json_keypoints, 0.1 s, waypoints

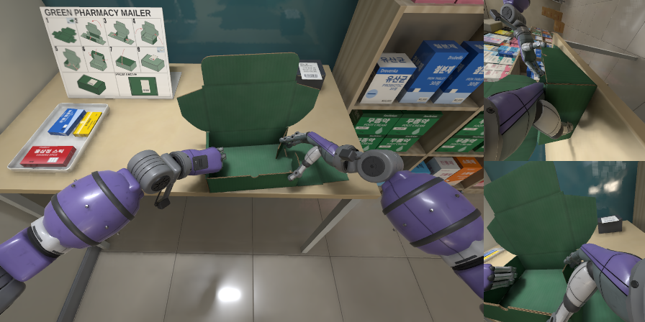R 500 -128 72, 3 75 -66, 100 1 5, 96, tips 15 -19 119, 23 104 125, 3 105 125, -12 100 122. L 517 95 32, 70 8 -71, -12 99 0, 7, tips 17 -36 124, 21 -58 124, 4 -59 123, -12 -59 121. Base. Head 0 54. Camera 142 0 545, 59 0 -81, 0 -100 0
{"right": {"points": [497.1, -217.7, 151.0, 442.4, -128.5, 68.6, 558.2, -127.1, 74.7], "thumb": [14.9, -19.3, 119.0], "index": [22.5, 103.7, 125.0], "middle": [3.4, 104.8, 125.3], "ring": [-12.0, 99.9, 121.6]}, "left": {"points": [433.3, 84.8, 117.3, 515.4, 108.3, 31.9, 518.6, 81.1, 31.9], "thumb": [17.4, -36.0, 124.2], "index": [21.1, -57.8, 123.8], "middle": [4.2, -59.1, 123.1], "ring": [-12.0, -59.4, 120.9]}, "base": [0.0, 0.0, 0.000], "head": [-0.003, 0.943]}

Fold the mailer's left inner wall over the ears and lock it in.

{"right": {"points": [498.3, -217.8, 148.7, 442.8, -128.5, 66.6, 558.7, -127.2, 71.8], "thumb": [15.2, -18.0, 120.1], "index": [21.2, 103.8, 124.9], "middle": [3.7, 104.9, 125.4], "ring": [-12.0, 99.7, 121.6]}, "left": {"points": [431.4, 84.3, 115.4, 515.2, 107.2, 31.6, 518.3, 80.2, 31.7], "thumb": [16.0, -36.4, 123.6], "index": [20.1, -58.7, 124.0], "middle": [4.3, -60.6, 123.1], "ring": [-12.0, -60.6, 120.9]}, "base": [0.0, -0.7, 0.000], "head": [-0.001, 0.943]}
